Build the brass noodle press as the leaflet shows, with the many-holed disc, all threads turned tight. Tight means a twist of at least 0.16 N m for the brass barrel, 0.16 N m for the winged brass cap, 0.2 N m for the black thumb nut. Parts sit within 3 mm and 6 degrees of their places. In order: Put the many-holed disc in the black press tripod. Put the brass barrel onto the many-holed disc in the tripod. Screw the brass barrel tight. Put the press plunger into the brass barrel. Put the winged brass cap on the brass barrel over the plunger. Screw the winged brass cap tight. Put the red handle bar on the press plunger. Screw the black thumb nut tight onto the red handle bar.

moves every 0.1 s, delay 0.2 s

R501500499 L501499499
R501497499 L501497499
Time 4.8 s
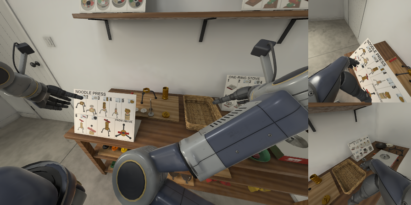C537 R569555327475572565593500536096t515488623i521606624m504606625r487607622l472604602e494561270 L413565339553570548585460465096t515512623i521394624m504394625r487393622l472396602e379574260 E516537

R501491498e500492500 L501491498e500492500
R501483498e500484499 L501482498e500484500
R501477498e500479500 L500476498e500479501
R501476498e500478501 L500475498e500478501
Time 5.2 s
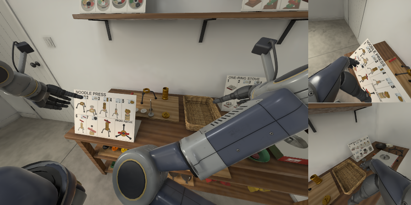C537 R569555326475572565593500536096t515488623i521606624m504606625r487607622l472604602e495562270 L414564339553570548585460465096t515512623i521394624m504394625r487393622l472396602e379574260 E516537

R501476499e500478500 L501475499e500477501
R501477499e500479500 L501477499e500478500
R501478498e500479500 L501478499e500479500
R501478498e499479499 L501479498e500480500
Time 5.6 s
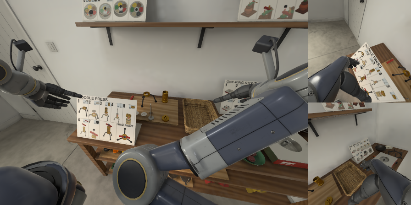C537 R569554327475572565593500536096t515488623i521606624m504606625r487607622l472604602e495560270 L413563339553570548585460465096t515512623i521394624m504394625r487393622l472396602e379573261 E516537

R501481499e499482499 L501481498e500482500
R500486499e499486499 L501485498e500486499
R500492499e498491499 L501491499e500492498
Le500497497
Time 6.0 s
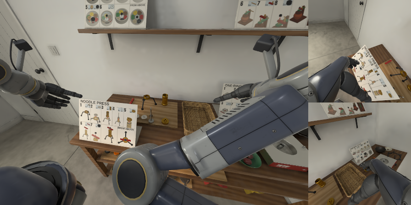C537 R569553327475572565593500536096t515488623i521606624m504606625r487607622l472604602e495561270 L413563339553570548585460465096t515512623i521394624m504394625r487393622l472396602e379573260 E516537

R501500498
R501500498
hold
hold
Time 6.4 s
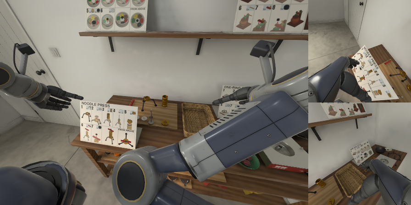C537 R569556327475572565593500536096t515488623i521606624m504606625r487607622l472604602e494562269 L414565339553570548585460465096t515512623i521394624m504394625r487393622l472396602e379574260 E516537

B501501503
B504502511
B508504521
B512506531
B515507539
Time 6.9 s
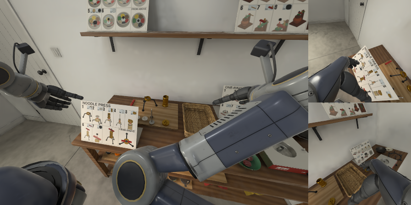C537 R569555327475572565593500536096t515488623i521606624m504606625r487607622l472604602e494562270 L413565340553570548585460465096t515512623i521394624m504394625r487393622l472396602e379574260 E516537

B518509548
B520511556
B522513563
B525514568
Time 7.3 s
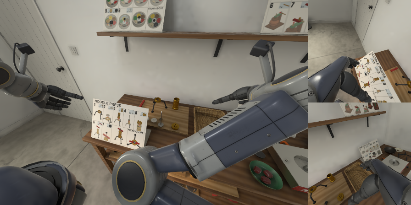C537 R569556327475572565593500536096t515488623i521606624m504606625r487607622l472604602e494562269 L413565340553570548585460465096t515512623i521394624m504394625r487393622l472396602e379574260 E516537

B527514573
B527515576
B528516578
B529517580
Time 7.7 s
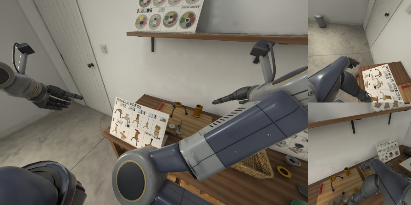C537 R569555327475572565593500536096t515488623i521606624m504606625r487607622l472604602e494562269 L413565340553570548585460465096t515512623i521394624m504394625r487393622l472396602e379574260 E516537

B529516580
B528516578
L501499498 B527515575
B526514571
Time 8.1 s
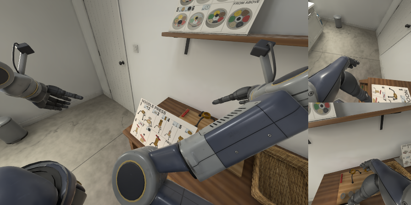C537 R569556326475572565593500536096t515488623i521606624m504606625r487607622l472604602e494562269 L413565339553570548585460465096t515512623i521394624m504394625r487393622l472396602e379574259 E516537

B524513566
B522512560
B519510552
B516509544
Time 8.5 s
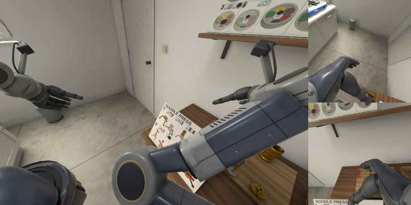C537 R569556326475572565593500536096t515488623i521606624m504606625r487607622l472604602e494562269 L413565339553570548585460465096t515512623i521394624m504394625r487393622l472396602e379574259 E516537

B513507536
B510505527
B506503517
B503501507
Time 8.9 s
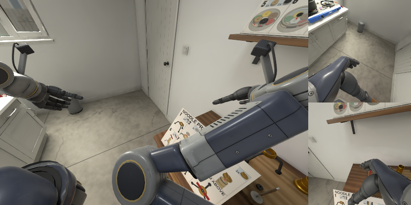C537 R569555326475572565593500536096t515488623i521606624m504606625r487607622l472604602e495561269 L414565339553570548585460465096t515512623i521394624m504394625r487393622l472396602e379574259 E516537

hold
hold
hold
hold
